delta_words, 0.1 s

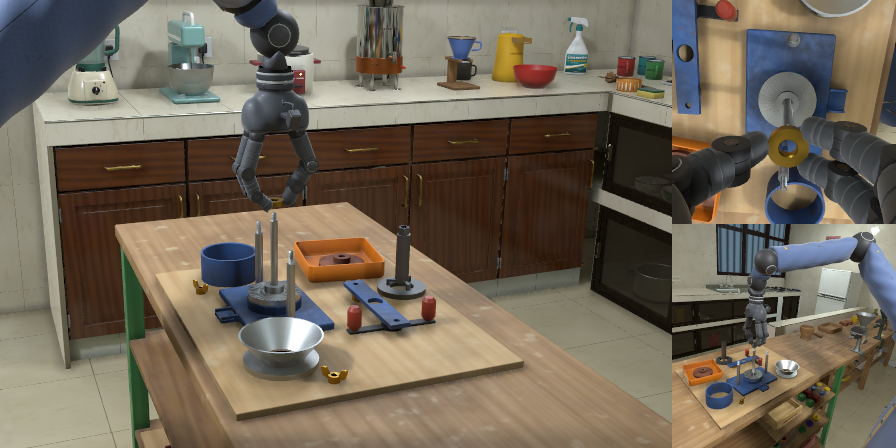R -92 395 1386, 0 100 0, -92 0 -39, 22, tips 0 -22 176, 15 22 178, -15 22 178. Base. Camera 616, 1 30 95, 100 -2 0

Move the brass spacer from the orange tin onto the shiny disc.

R left 1 down 3 near 1 close 15t500508497i500493498m500493498 B500500500
